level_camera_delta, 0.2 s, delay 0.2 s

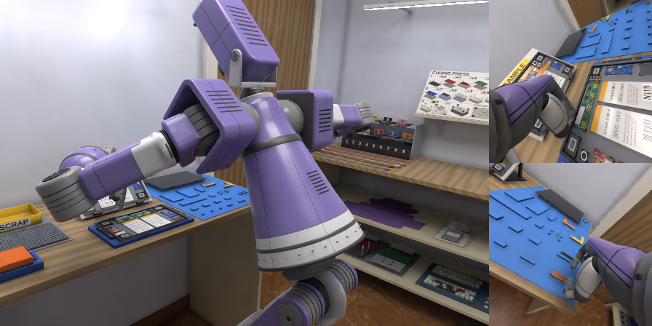R 78 477 1408, -3 100 -3, -74 0 68, 10, tips 17 29 106, 18 64 108, 6 44 74, -10 40 66. L -382 461 1097, 0 100 0, 5 0 -100, 0, tips 21 -44 80, 17 -48 124, 7 -43 74, -10 -40 66. Base. Camera 1316, 1 25 97, 100 -5 0

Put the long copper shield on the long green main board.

R499505499500500500500t500500499i499500500m500500500r500500500 L500503500t501500500i500500500m500500500r500499500 B500500500
